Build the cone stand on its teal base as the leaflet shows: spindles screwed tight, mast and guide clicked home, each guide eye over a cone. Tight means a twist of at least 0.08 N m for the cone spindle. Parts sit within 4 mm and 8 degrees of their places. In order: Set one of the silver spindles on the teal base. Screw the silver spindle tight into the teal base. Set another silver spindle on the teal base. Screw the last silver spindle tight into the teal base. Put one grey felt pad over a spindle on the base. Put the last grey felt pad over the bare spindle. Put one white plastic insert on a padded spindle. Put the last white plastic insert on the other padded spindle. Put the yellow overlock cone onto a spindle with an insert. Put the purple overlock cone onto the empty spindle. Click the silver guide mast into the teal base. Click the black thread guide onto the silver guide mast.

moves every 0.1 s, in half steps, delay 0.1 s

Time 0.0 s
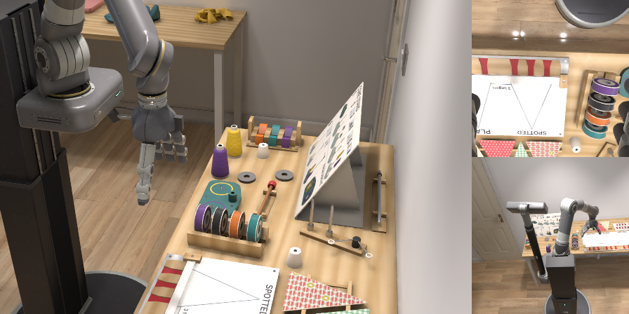C531 R459680532500600500524500597152t500408676i530590678m500590678r470590678e413554598

hold
B500500497
B500500491
B500500481
B500500472
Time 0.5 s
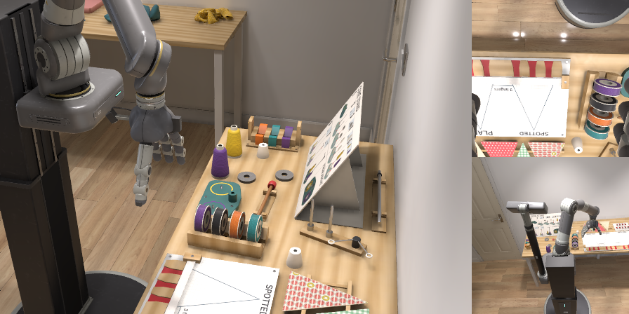C531 R457680529500600500526500596152t500408676i530590678m500590678r470590678e412554597

R498500498 B500500463
B500500455
R498500500 B500500448
R498500500 B500500442
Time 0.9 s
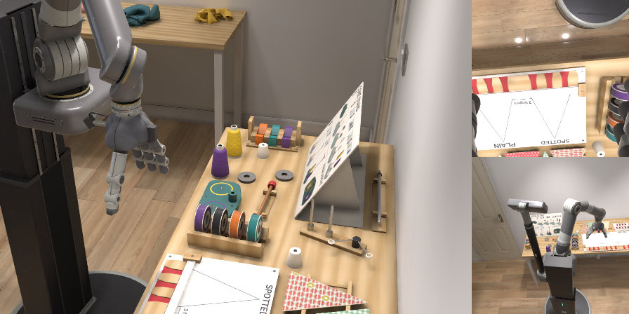C531 R440680517500600500541500591152t500408676i530590678m500590678r470590678e408554592

B500500436
B500500430
B500500426
B500500423
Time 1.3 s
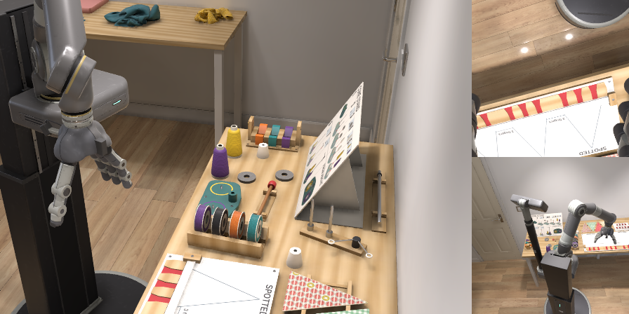C531 R417680506500600500558500582152t500408676i530590678m500590678r470590678e399554585

R498500500 B500500421
B500500421
B500500421
B500500422
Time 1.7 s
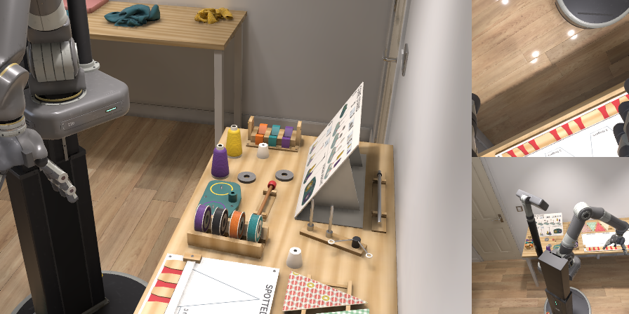C531 R382680499500600500578500563152t500408676i530590678m500590678r470590678e388554580

B500500424
B500500428
B500500433
R502500500 B500500438
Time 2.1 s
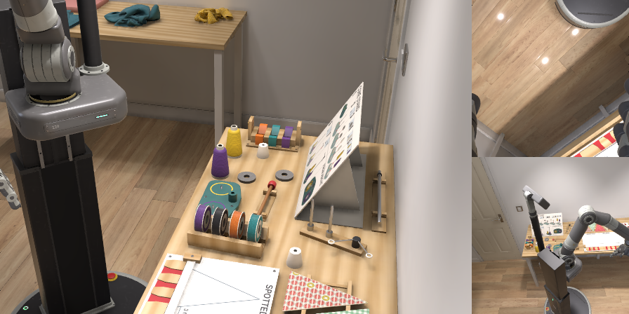C531 R354680500500600500590500545152t500408676i530590678m500590678r470590678e377554578

B500500444
B500500451
B500500459
B500500468
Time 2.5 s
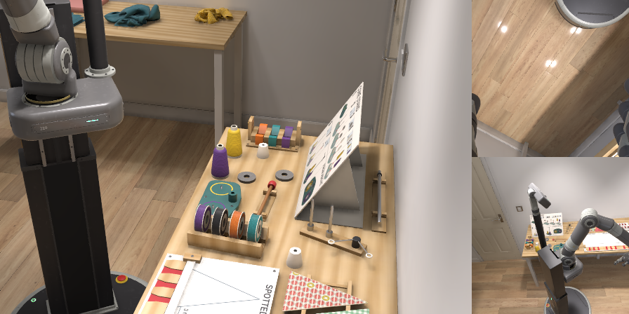C531 R336680504500600500595500531152t500408676i530590678m500590678r470590678e369554578

R502498500 B500500477
B500500485
R504500499
B505500500
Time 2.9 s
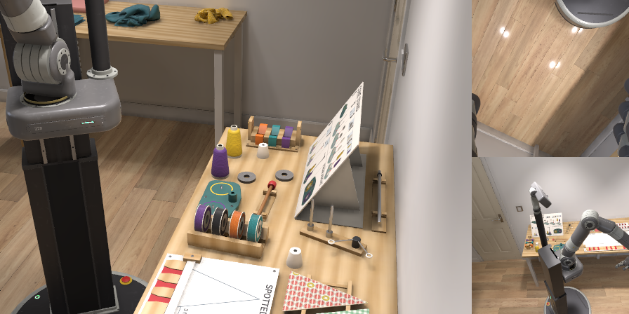C531 R331680505500600500596500528152t500408676i530590678m500590678r470590678e366554578

B514500501
B524500501
B533500501
B542500501
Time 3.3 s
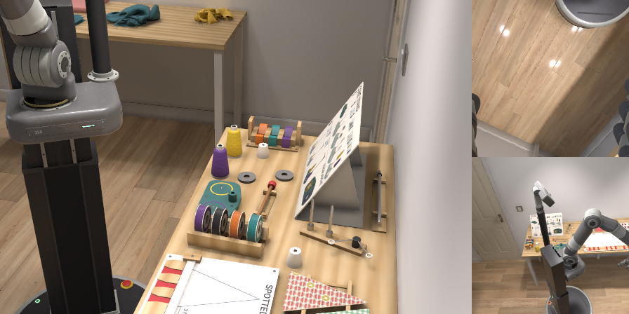C531 R335680496500600500596500528152t500408676i530590678m500590678r470590678e369554569

B549500500
B555500500
B561500501
B564500501
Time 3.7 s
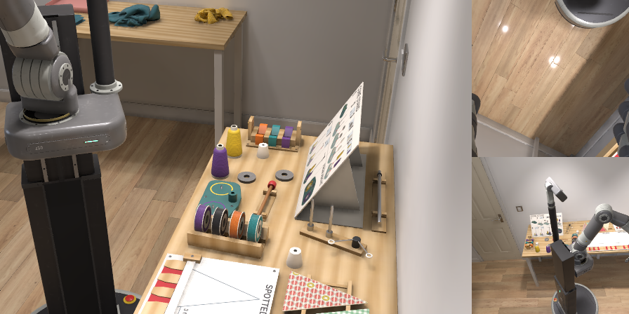C531 R341680473500600500596500528152t500408676i530590678m500590678r470590678e376554546

B566500501
B567500501
B566500501
B564500501
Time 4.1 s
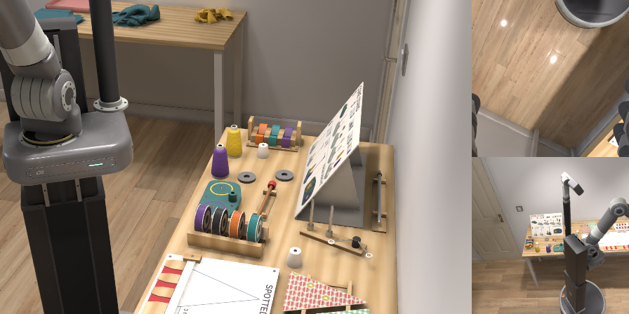C531 R350680444500600500596500528152t500408676i530590678m500590678r470590678e385554517

B560500501
B555500500
B549500500
B541500500
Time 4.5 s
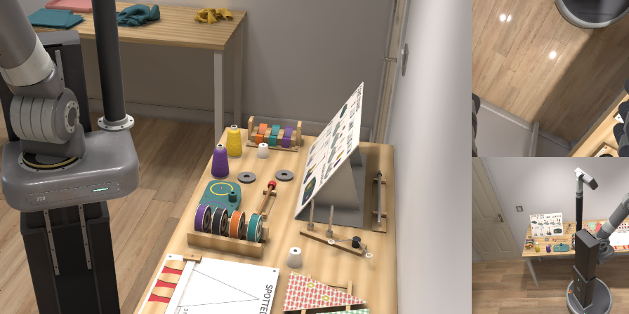C531 R357680420500600500596500528152t500408676i530590678m500590678r470590678e392554493

B532500501
B523500501
B514500500
B505500501
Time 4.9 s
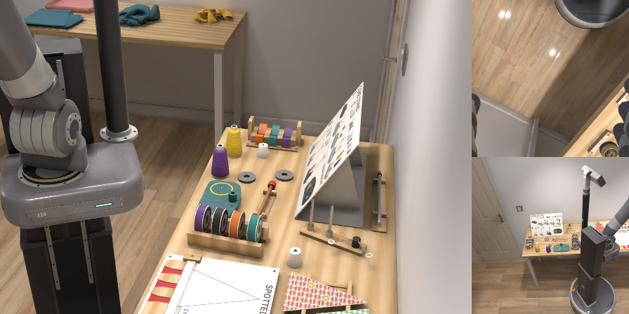C531 R361680409500600500596500529152t500408676i530590678m500590678r470590678e395554483

B500500505
B499500512
B500500521
B500500530
